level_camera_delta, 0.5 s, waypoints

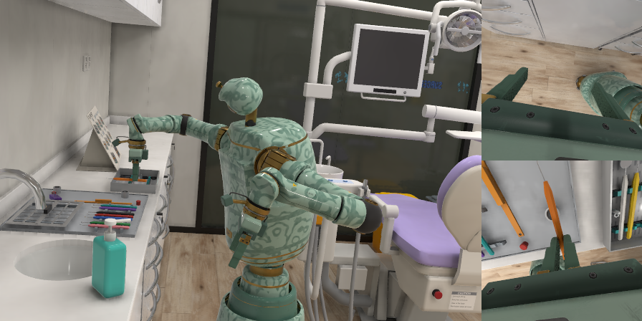R -374 511 2047, 1 100 0, -8 0 100, 9. L 27 519 1332, -34 94 0, 0 0 100, 110. Base. Camera 600, 2 19 98, 100 -9 0

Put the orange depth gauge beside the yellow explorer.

R502505646500499500491 L500500500500500500500 B500500500
